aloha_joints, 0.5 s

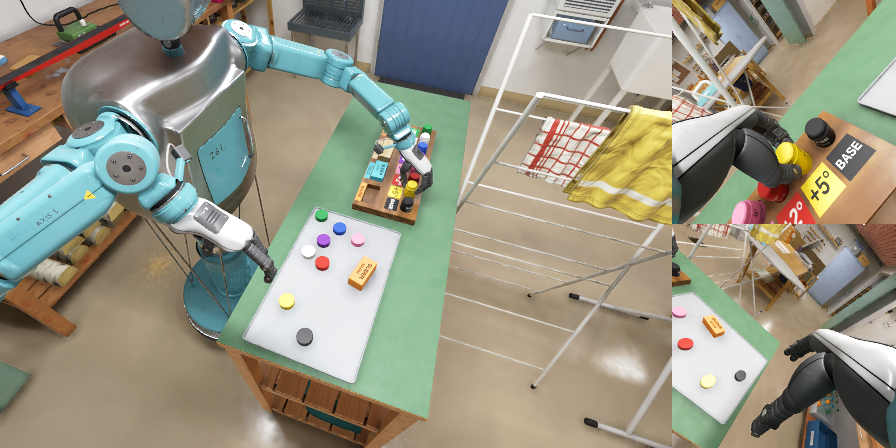R joints 111 89 -71 140 86 -87 51, 369 -330 308, 0 0 -100, 100 0 0, 96, tips 15 -12 123, 21 106 124, 4 106 125. L joints 71 41 -72 85 49 -56 37, 620 215 66, 1 -2 -100, -98 19 -1, 27, tips 15 -24 124, 24 -66 126, 7 -66 125. Torso joints 300. Base. Camera 602 -576 797, -17 60 -78, 95 32 4
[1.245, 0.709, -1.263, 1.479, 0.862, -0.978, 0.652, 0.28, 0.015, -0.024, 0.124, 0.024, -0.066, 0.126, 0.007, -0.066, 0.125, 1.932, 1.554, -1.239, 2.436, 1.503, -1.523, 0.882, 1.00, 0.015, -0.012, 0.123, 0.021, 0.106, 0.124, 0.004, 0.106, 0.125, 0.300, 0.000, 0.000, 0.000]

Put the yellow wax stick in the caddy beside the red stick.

[1.226, 0.701, -1.266, 1.461, 0.847, -0.955, 0.653, 0.13, 0.018, -0.050, 0.116, 0.021, -0.051, 0.121, 0.006, -0.055, 0.121, 1.932, 1.555, -1.239, 2.436, 1.503, -1.523, 0.882, 1.00, 0.015, -0.012, 0.123, 0.021, 0.106, 0.124, 0.004, 0.106, 0.125, 0.300, 0.000, 0.000, 0.000]
